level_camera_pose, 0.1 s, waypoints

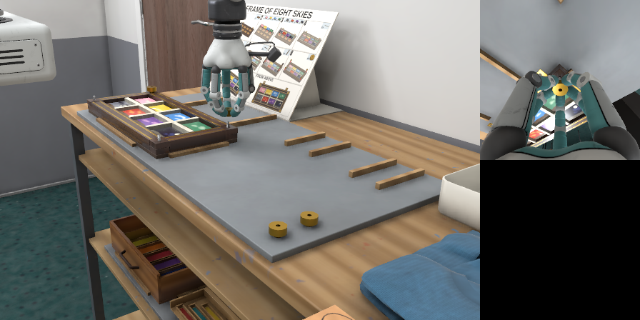R -26 281 1052, 0 100 -1, -91 0 -41, 21, tips 0 -18 147, 18 -6 147, 11 15 146, -11 16 147, -17 -5 147. Base. Camera 369, 0 36 93, 100 0 0
R494570513500600499409500459021t500500500i500500500m500500500r500500500l500500500 B500500500

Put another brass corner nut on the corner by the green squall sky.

R493571514500600500410500457007t500510495i485506492m492490493r508487492l516503492
